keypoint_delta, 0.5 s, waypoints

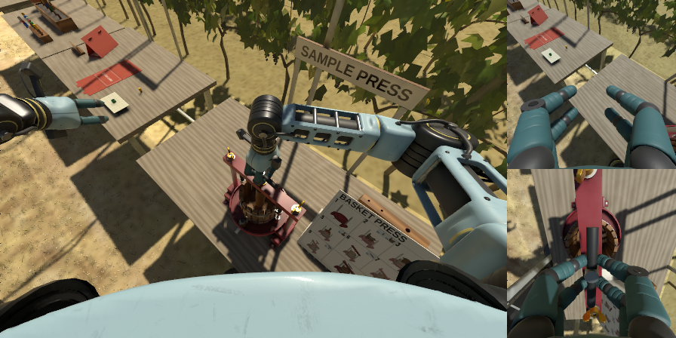R 25 491 280, 0 100 0, 70 0 71, 8, tips 18 -11 131, 19 13 131, -19 12 131, -19 -12 131. L -420 346 381, -4 64 76, 100 0 5, 40, tips 19 28 131, 19 -28 131, -19 -28 131, -19 28 131. Base. Camera 825, 0 86 52, 100 0 0

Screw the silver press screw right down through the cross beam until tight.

R500499500504499509499499491t500527484i500463476m500464474r500535477 L500500500505500500496500499t500499500i500500500m500500500r500500500 B500500500
